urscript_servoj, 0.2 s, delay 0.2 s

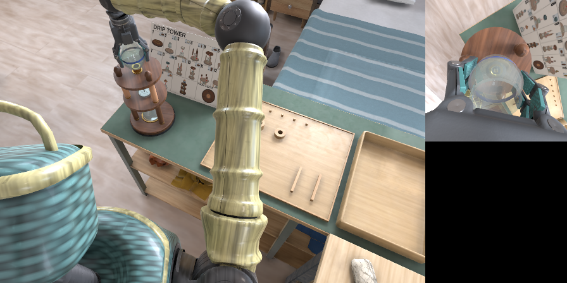R joints 122 7 59 76 128 76 33, 817 115 363, 0 0 -100, 37 -93 0, 81. Torso joints 688. Camera 1 -215 1065, 54 3 -84, 3 -100 -2
servoj([2.1212, 0.1214, 1.0258, 1.3204, 2.2397, 1.3221, 0.5811])
rq_move(70)
set_torso([0.688])

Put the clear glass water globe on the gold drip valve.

servoj([2.1197, 0.1215, 1.0252, 1.3199, 2.2391, 1.3214, 0.5804])
rq_move(43)
